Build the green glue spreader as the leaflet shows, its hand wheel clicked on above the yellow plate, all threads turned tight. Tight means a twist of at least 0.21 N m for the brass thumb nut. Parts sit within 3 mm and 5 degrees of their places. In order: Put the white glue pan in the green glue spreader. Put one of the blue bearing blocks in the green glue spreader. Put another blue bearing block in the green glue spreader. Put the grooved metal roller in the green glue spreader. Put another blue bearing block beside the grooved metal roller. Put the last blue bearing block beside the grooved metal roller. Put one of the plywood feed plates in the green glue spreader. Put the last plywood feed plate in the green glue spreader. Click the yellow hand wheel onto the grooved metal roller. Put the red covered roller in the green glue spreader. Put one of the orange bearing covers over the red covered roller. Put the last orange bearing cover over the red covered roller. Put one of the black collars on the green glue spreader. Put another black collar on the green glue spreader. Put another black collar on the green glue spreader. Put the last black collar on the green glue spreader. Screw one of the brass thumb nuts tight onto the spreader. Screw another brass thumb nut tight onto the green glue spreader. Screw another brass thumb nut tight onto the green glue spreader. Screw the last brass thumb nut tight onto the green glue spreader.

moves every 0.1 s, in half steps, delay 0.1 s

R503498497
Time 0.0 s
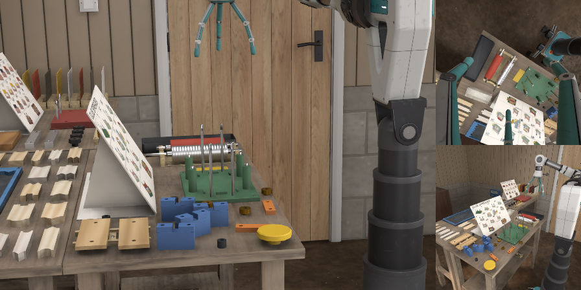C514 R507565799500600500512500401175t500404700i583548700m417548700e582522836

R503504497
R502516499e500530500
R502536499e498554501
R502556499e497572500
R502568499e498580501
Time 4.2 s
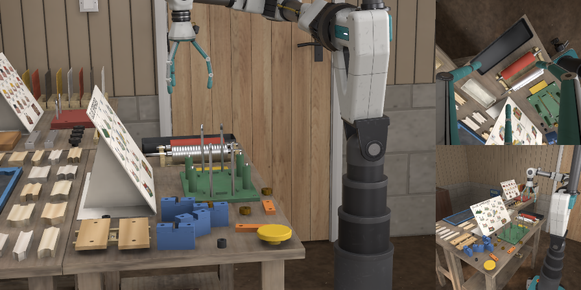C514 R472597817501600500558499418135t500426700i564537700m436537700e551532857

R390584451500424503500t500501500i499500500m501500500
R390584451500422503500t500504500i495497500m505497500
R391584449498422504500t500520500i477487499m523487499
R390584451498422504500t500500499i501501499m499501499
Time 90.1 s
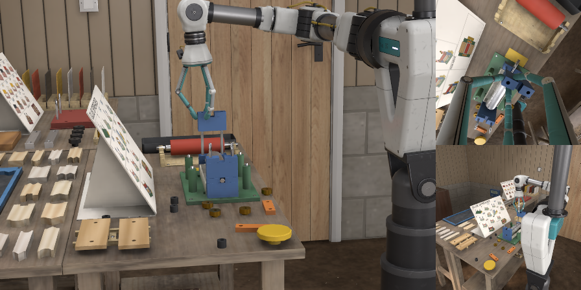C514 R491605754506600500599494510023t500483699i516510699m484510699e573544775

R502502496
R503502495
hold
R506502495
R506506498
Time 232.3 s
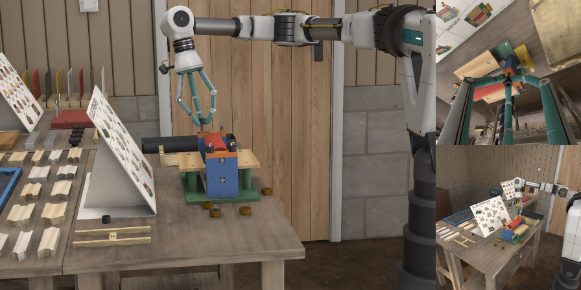C514 R490609754520596483580493559014t500488699i509508698m486508699e558549801

R499500496t499508498i490495496m517492494
R500500494
hold
R503500495
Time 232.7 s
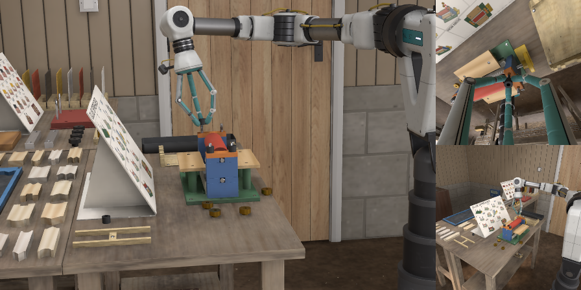C514 R490609754521596483580493559014t500489699i510508698m486509699e557549801

R505504496
R504508499
R503510500
R503514500
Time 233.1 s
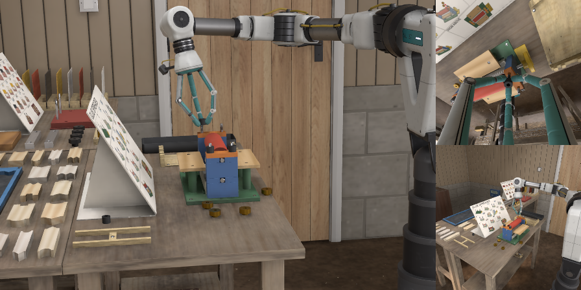C514 R490610754520596483580493559014t500488699i509508698m486508699e558549801

R502518499
R502498499
R502496499
hold
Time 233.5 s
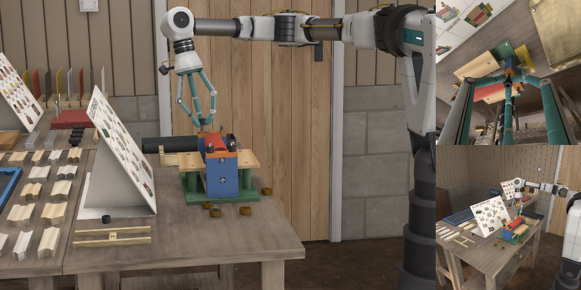C514 R490610754520596483580493559014t500488699i509508698m486508699e557549801

hold
hold
hold
hold
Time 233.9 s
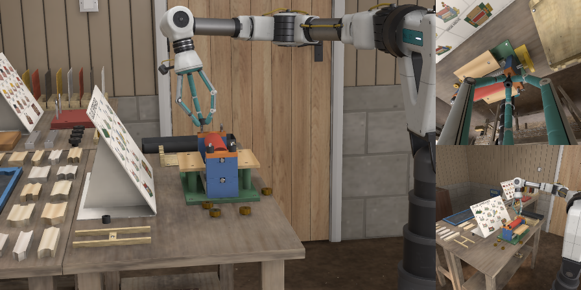C514 R490610754521596483580493559014t500488699i509508698m486508699e557549801

R503500497
R506500498
R504500499
R504500502
R501502502
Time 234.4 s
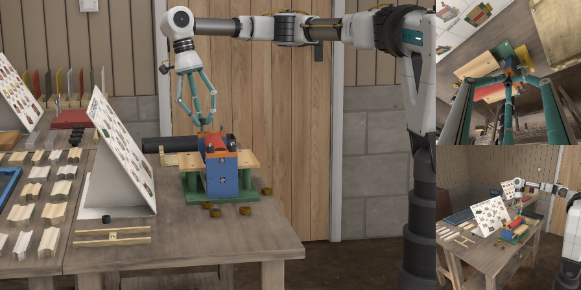C514 R490610754520596483580493559014t500488699i509508698m486508699e558549801

hold
R499500498
R497500497
R499500496
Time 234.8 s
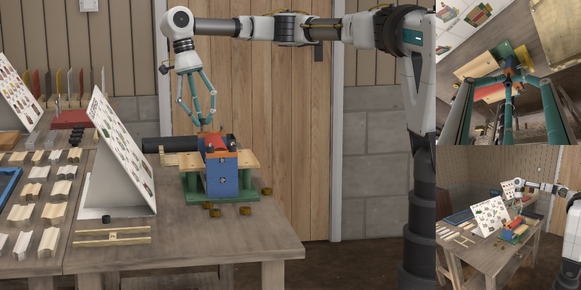C514 R490610754521596483580493559014t500489699i509508698m486509699e557549801

R500500494
R505500493
R506500495
R507500496
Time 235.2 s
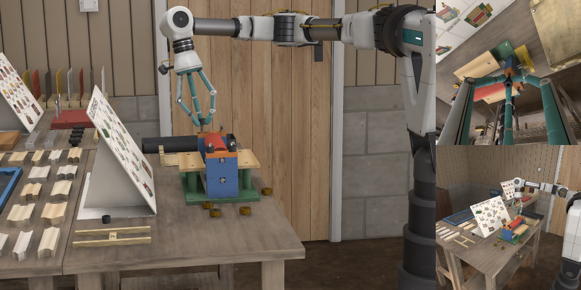C514 R490610754520596483580493559014t500489699i510508698m486509699e557549801

R506502500
R503506500
R500510500
R500512500t499508497i490495497
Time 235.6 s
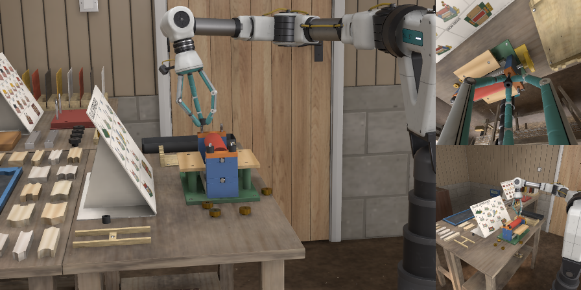C514 R490610754520596483580494559014t500489699i509508698m486509699e558550801

R500516500
R502498499
hold
hold
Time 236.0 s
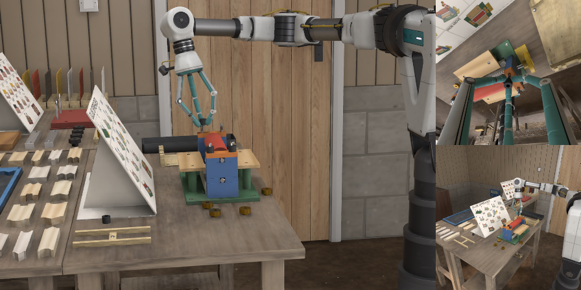C514 R490610754520596483580493559014t500489698i509508698m486509699e557550801

hold
hold
hold
hold
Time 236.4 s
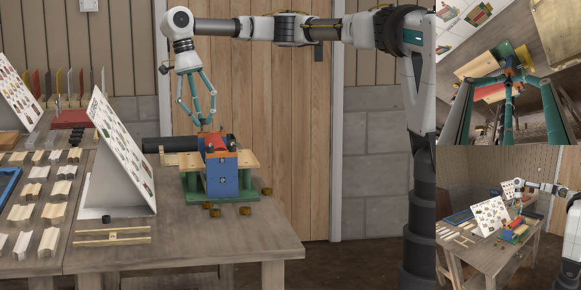C514 R490610754521596483580493559014t500489698i510508698m486509699e557550801

R503500500
R504500499
hold
R504502502
R503502503
R500502503
hold
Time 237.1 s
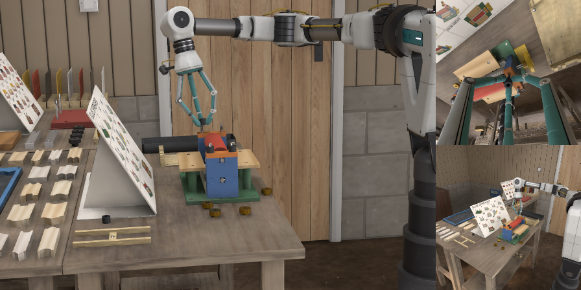C514 R490610754520596483580493559014t500489698i510508698m486509699e558550801

R499502498
R499502496
R500502494
Rt499507498i490495497
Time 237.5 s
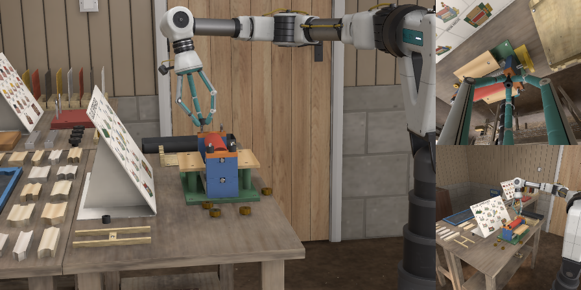C514 R490610754521596483580493559014t500489698i510508698m486509699e557550801

R505500496
R507500496
R507500499
R506502500
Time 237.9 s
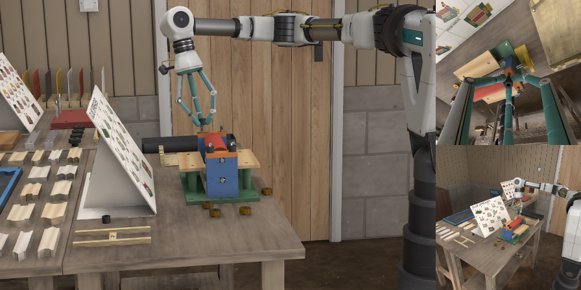C514 R490610754520596483580493559014t500489698i510508698m487509699e558550801

R503502503
R501506502
R502510499
R500514497
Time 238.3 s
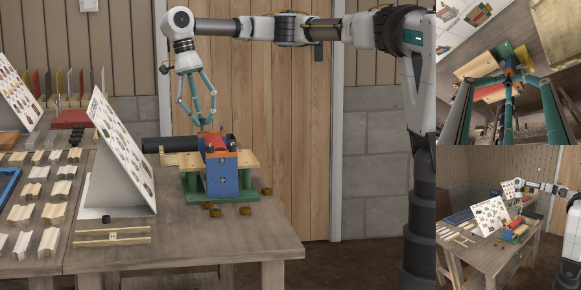C514 R490610754520596483580494559014t500489698i510508698m486509699e558550801

R500518497
R502498499
hold
hold
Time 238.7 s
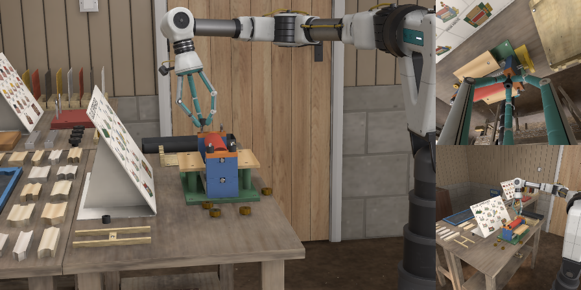C514 R490610754520596483580493559014t500489698i510508698m486509699e557550801

hold
hold
hold
hold
R503500497t499507498i489496497m517490493
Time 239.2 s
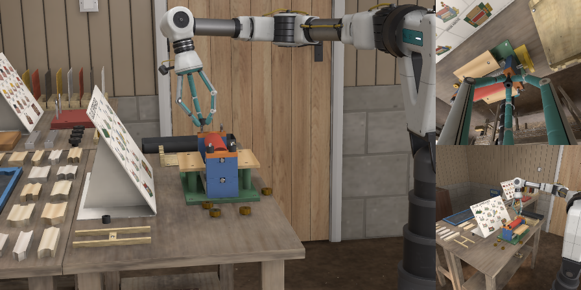C514 R490610754521596483580493559014t500489698i510508698m486509699e558550801

hold
hold
R504502499
R503502500
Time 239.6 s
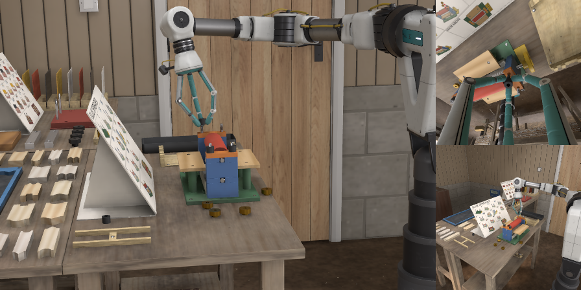C514 R490610754520596483580493559014t500489699i510508699m486509699e558550801

R501502502
R500502500
R499502498
R499502496
R500500494
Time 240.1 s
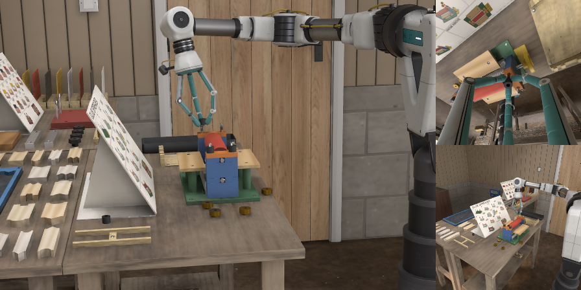C514 R490610754521596483580493559014t500489699i510508699m486509699e557550801

R502500493
R506500495
R507502496
R508502501
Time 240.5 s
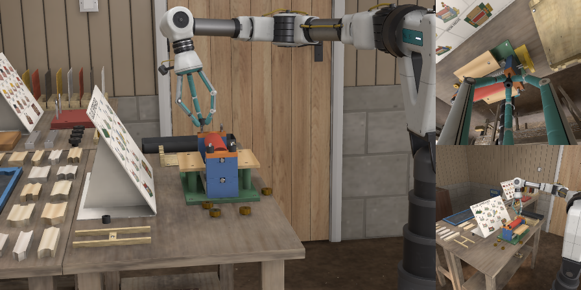C514 R490610754520596483580493559014t500489699i510508699m486509699e558550801

R505502503
R502500506
R498502504
R497502503
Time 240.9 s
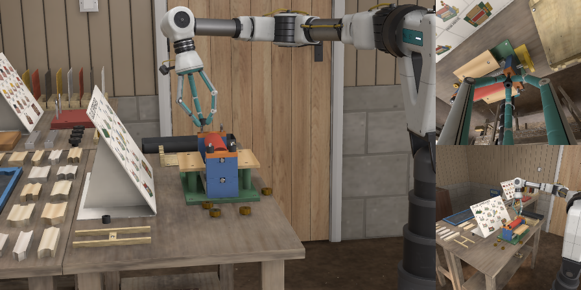C514 R491610754520596483580493559014t500488699i509508699m486508699e558550801

R499504498
R502508496
R502514496
R502518496
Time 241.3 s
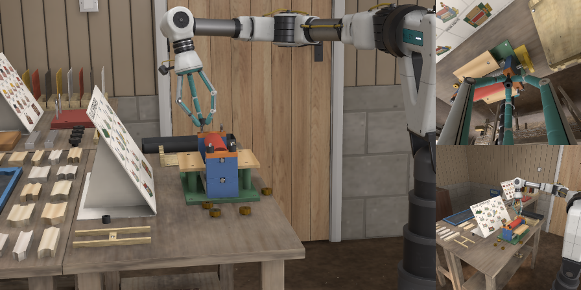C514 R490610755520596483580493559014t500489699i509508699m486509699e558550801

R502498499
hold
R502486499t500508498i494492497m507495499
Rt500508497i496491497m506495499
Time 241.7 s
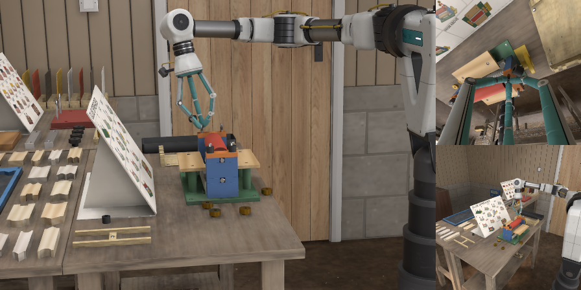C514 R490611755521596483580493559003t500491698i503507697m495504695e558550801

Rt500510497i496490497
Rt500504499i500496499m501499500
Ri499497500
Ri498497499
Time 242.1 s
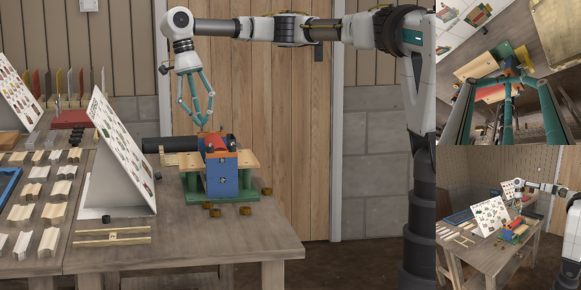C514 R490610755520596483580493559000t500493698i505504697m495502696e558550801

hold
Ri496498499
hold
hold
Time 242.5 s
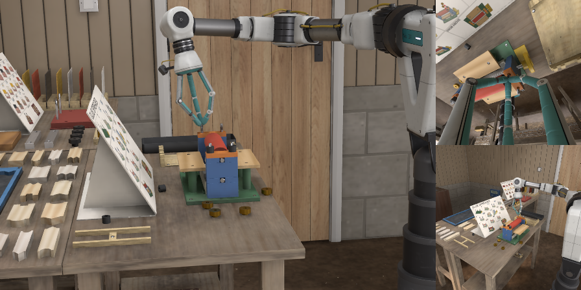C514 R490610755520596483580493559000t500493698i505504697m495502697e558550801

hold
hold
hold
hold
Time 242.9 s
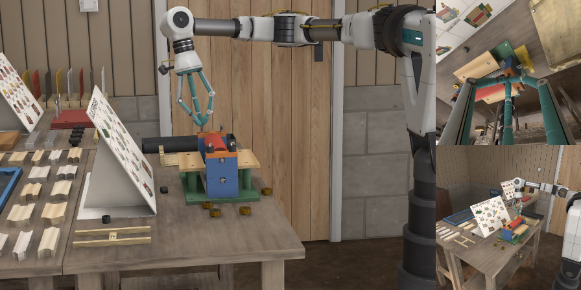C514 R490610755520596483580493559000t500493698i505504697m495502697e558550801

hold
Ri496499499
Rt500502500i498500500m501500500
Rt500499500i501500500m499500500
Ri501500500
Rt500498500i502500500m498501500
Rt500497500i502501500
Rt500496500i504502500m496502500
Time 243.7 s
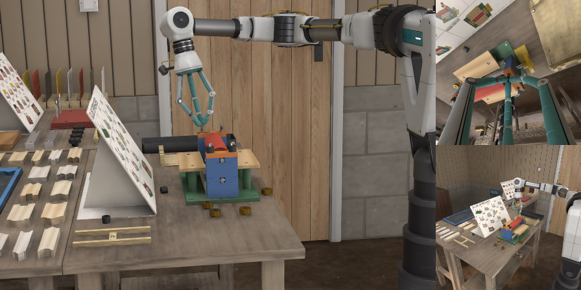C514 R490610755520596483580493559004t500491698i507505698m493503697e558550801

Rt500491501i509504501m493505501
R503496497m493505502
Ri506502501m494504502
Rt500498501
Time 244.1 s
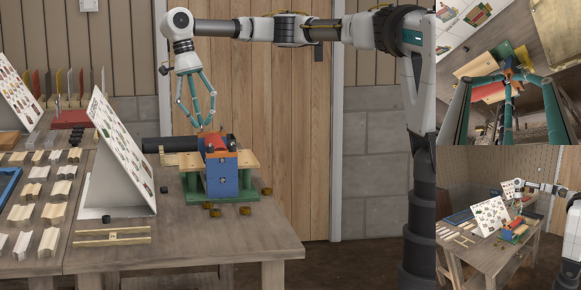C514 R490610754521596483580493559022t500482699i515509699m485508699e558550801

R497486497498496501500m498501501
R490470495498492504500
R479476479497476508500i501501501
R469496456495458512500
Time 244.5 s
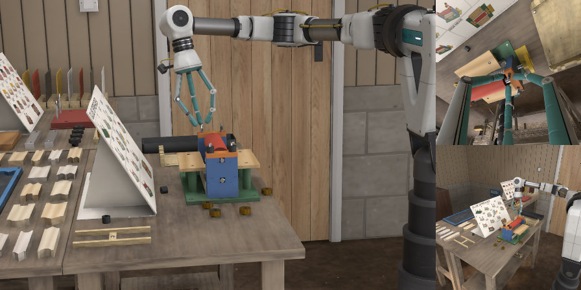C514 R489608754520597483578495562025t500481700i516509699m483509699e557549800

R462520435492440515500
R457532424490430519500
R456538419490426519500
R456540419492424521500
